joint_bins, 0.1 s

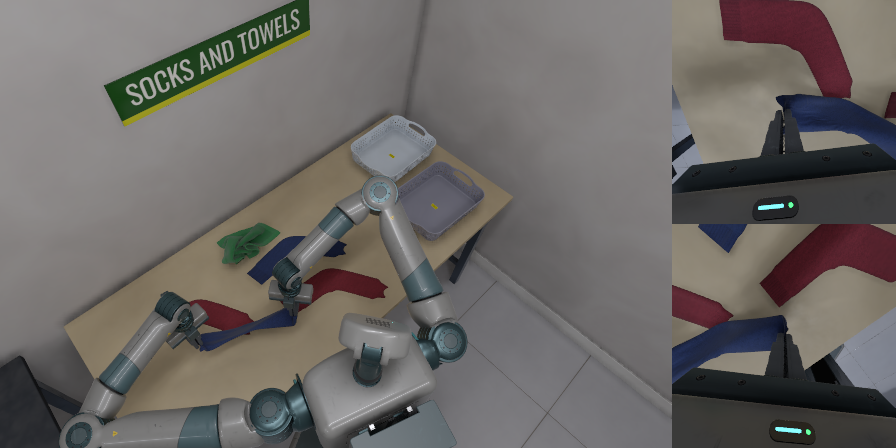R joints 114 4 -104 118 -73 68 -41, 399 79 146, 0 0 -100, -51 -86 0, 3. L joints 87 77 -76 132 -83 99 -101, 420 395 145, 0 0 -100, 40 -91 0, 4. Torso joints 636. Base. Camera -194 206 1487, 52 -24 -82, -40 -92 1

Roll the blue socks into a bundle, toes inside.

126 137 125 123 126 130 115 2 129 115 126 118 126 128 131 0 128 128 128 128
